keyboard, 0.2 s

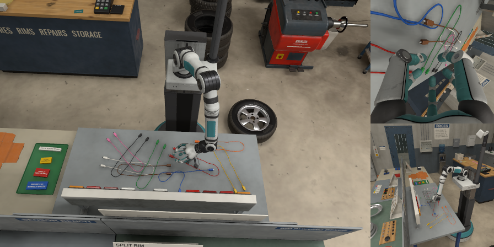R 8 1440 689, -77 64 -1, -52 -62 59, 50, tips 0 -33 147, 31 -10 147, 19 27 147, -19 27 146, -31 -10 147. Base. Camera 2393, 3 84 54, 100 -4 0

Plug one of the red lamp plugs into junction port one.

> a5 f2 w13 e8
